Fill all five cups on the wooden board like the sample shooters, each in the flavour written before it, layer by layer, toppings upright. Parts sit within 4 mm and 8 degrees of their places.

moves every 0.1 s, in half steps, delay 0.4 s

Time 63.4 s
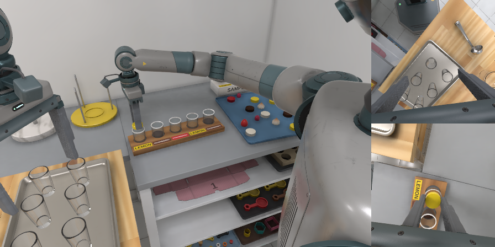C534 R449639449500600500459500591039e532585460 L434586327500600500463500407128e431539245

R499512496
R499520496
R500522498
R502518498498500500500
R502512498
hold
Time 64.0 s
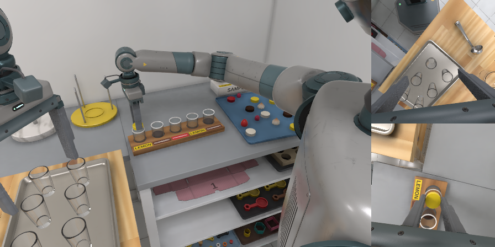C534 R449640449500600500459500591039e533586460 L434586327500600500463500407128e431539245

R502500498500500500514
hold
hold
R502498498
hold
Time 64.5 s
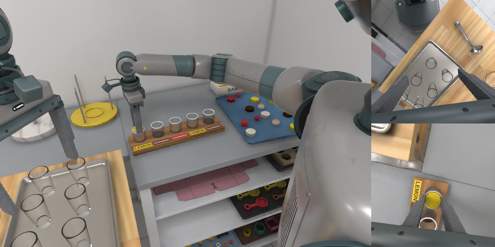C534 R449644449500600499459501591044e533587460 L434586327500600500463500407128e431539245

hold
R506484497
R514470498
R547462502
R584466504
R619476508
R635484510e618486539
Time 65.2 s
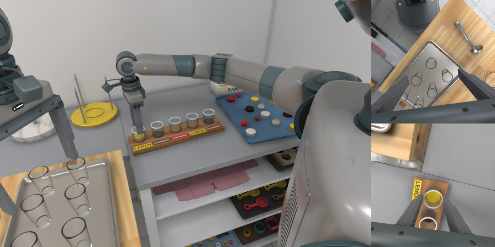C534 R449643449500600500459501591053e533587460 L434586327500600500463500407128e431539245

R644492510
R643496508
R645498508
R643498508
R645498508
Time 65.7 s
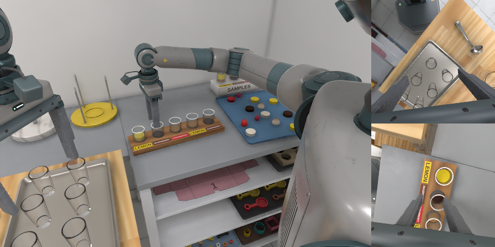C534 R468638451499600500459500591053e548585466 L434586327500600500463500407128e431539245

R643498508
R643498508
R643496508
R645496508
R643496508
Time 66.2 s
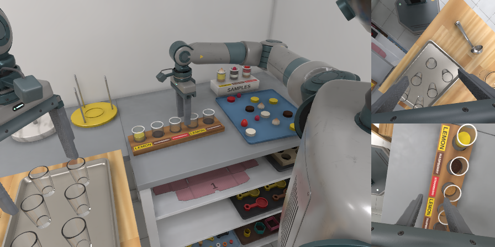C534 R498638453499600500459500591053e578580471 L434586327500600500463500407128e431539245

R643498508
R643498508e640442442
R643504508e634438431
R639512507e627442424
R631534507e606446428
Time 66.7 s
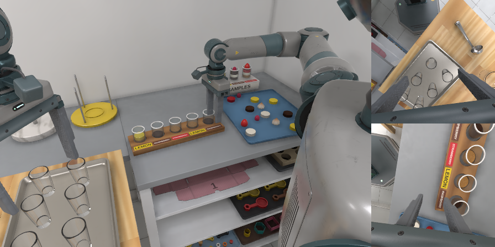C534 R527637456499600500458500591053e609570467 L434586327500600500463500407128e431539245

R614554505e583456437
R580574505502500500500e545476464
R549582502
R520568499
R508546499
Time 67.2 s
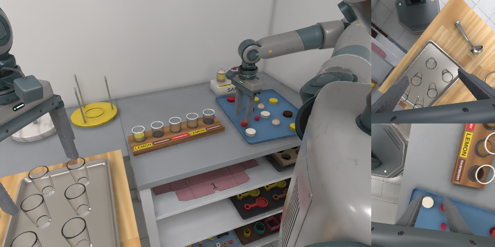C534 R556641458500600500459500591053e638557453 L434586327500600500463500407128e431540245

R502524498
hold
hold
hold
hold
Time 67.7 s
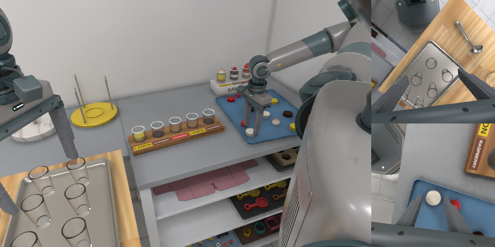C534 R564655459500600500459500591053e643554449 L434586327500600500463500407128e431540245

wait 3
R500498498
hold
hold
R500506498
R500512500
R500516500
R502514500
R502508498
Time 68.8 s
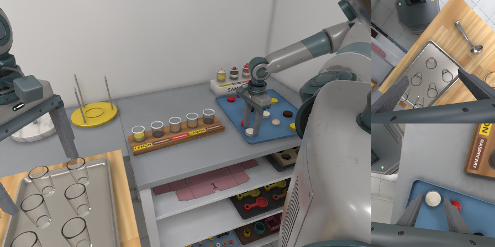C534 R564656459500600500459500591053e642555449 L434586327500600500463500407128e431540245

hold
hold
R502498498500500500486
hold
hold
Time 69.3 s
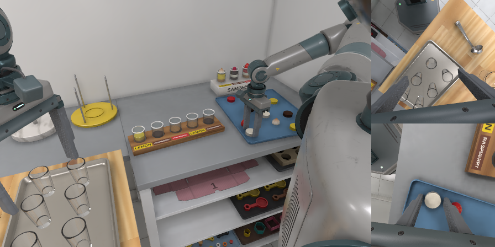C534 R564659459500600500459500591053e641555450 L434586327500600500463500407128e431540245

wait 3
R500484498
R500466498
R496432499
R489406498e516496487
R463394496
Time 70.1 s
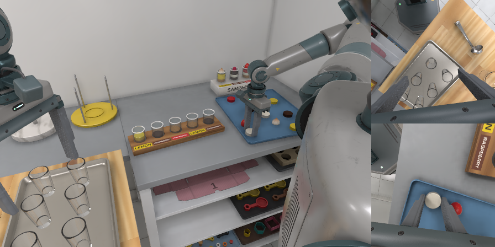C534 R564659459500600500459500591041e641555450 L434586327500600500463500407128e431540245

R434400495
R402424496
R378450496
R366474496
R361488495
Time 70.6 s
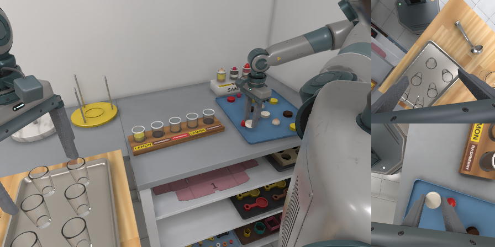C534 R562646459500600501459499591041e643554448 L434586327500600500463500407128e431540245

R363494494
R363496493
R361498493
R361498493e352554535
R361498495500500500500
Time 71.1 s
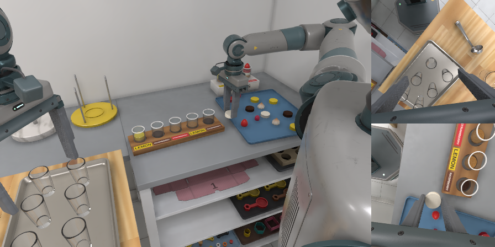C534 R538636459500600500458500591041e623564462 L434586327500600500463500407128e431540245

R363498494
R363498494
R363498494
R363498494
R367498496
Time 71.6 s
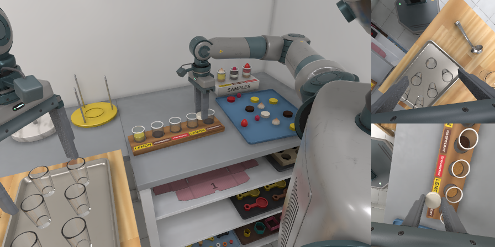C534 R509636458501600500459501591041e593576471 L434586327500600500463500407128e431540245

R384504495
R404510496
R437516496
R465518498
R486512498
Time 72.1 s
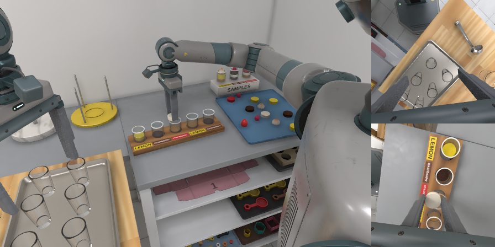C534 R481636457501600499459501591041e563583470 L434586327500600500463500407128e431540245

hold
R500500498
hold
hold
hold
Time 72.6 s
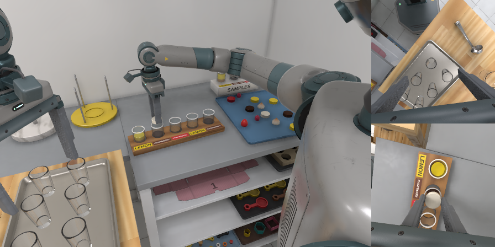C534 R467639457501600499459501591041e550585467 L434586327500600500463500407128e431539245

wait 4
R503502493
R503508491
R503516491
R503520493
R501518496
R502512498500500502500
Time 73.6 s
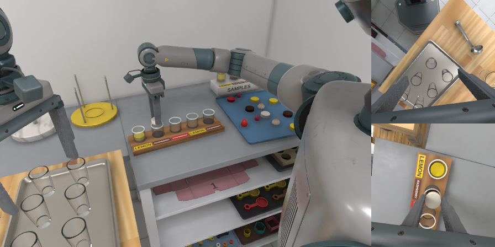C534 R467639457500600500459500591041e550586467 L434586327500600500463500407128e431540245

hold
R502500498500500502513
hold
hold
hold
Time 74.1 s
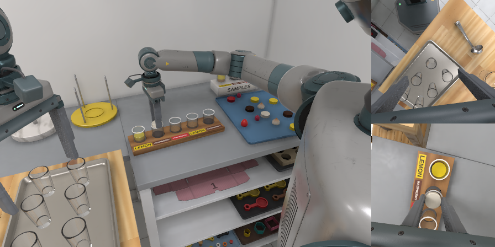C534 R467643456500600500459500591041e551587467 L434586327500600500463500407128e431540245

hold
hold
hold
R504484499
R512470500
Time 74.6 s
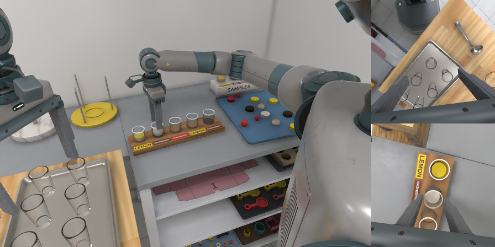C534 R467643456499600500459500591054e551587467 L434586327500600500463500407128e431540245

R544462511
R581466521
R613476532
R630486535
R636492536500500498500
R636494538
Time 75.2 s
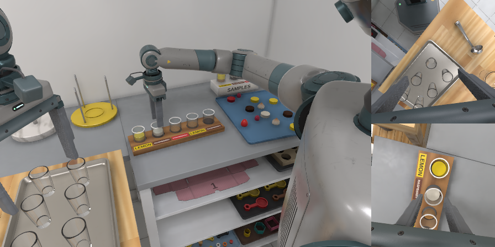C534 R469640457499600500459500591054e553586468 L434586327500600500463500407128e431540245

R636496538
R636498538
R638498538
R638496538
R638496538
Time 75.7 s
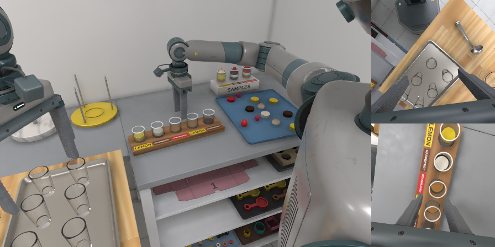C534 R494637465499600500459500591054e579581471 L434586327500600500463500407128e431540245

R636496536
R636496538
R636496538e607446452
R638496538
R638496538
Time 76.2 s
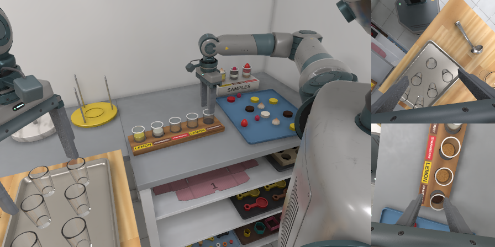C534 R522637473500600500458500591054e608571468 L434586327500600500463500407128e431540245

R638498538
R636498538
R636502538
R634510538e564476445
R625532534
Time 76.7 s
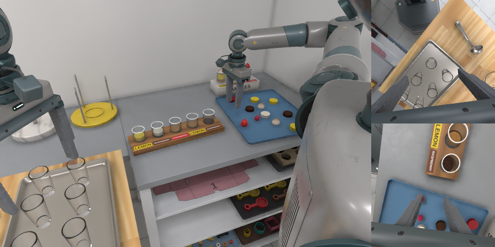C534 R551637482500600500458500591054e632559457 L434586327500600500463500407128e431539245

R610554530
R578574519
R546580510
R519566503502500498500
R506546499
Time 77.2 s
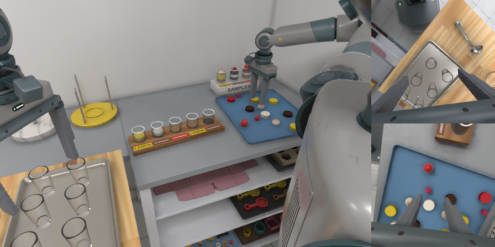C534 R578639490500600500459500591054e648552444 L434586327500600500463500407128e431540245

R502524498
hold
hold
hold
hold
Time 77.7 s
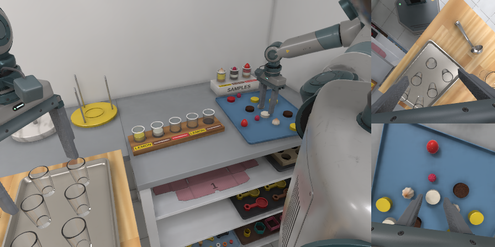C534 R588654493500600500458500591054e649552443 L434586327500600500463500407128e431540245

hold
hold
R498496498
hold
hold
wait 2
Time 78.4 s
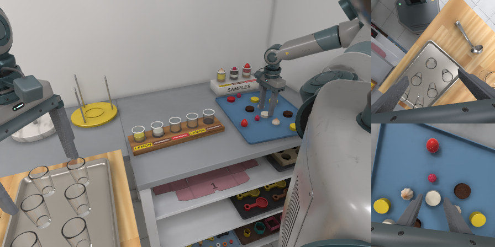C534 R589655493501600500459500591054e648553444 L434586327500600500463500407128e431540245

R504506497
R504516499
R504520499500500502500
R502518498
R502512498
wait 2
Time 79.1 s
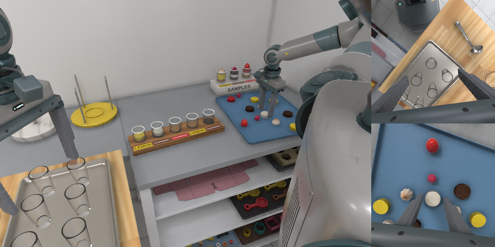C534 R588656493501600500459500591054e648553444 L434586327500600500463500407128e431540245

R502498498500500500486
hold
hold
hold
hold
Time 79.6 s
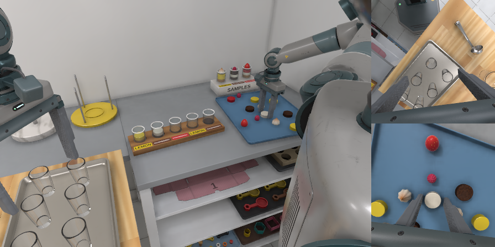C534 R589659494500600500459500591054e648553445 L434586327500600500463500407128e431540245

hold
R502482498e504506497
R499464496
R497432496
R489406494
R465394488
R436398480e489498510
R408422471
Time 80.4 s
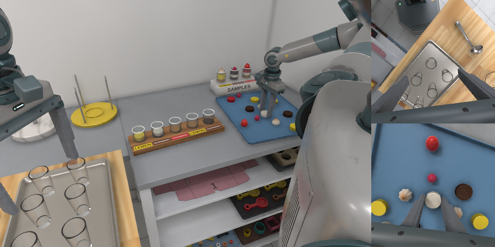C534 R589657494500600500459500591041e648554444 L434586327500600500463500407128e431540245

R387448466
R374474462
R370488461
R368496461
R369498459
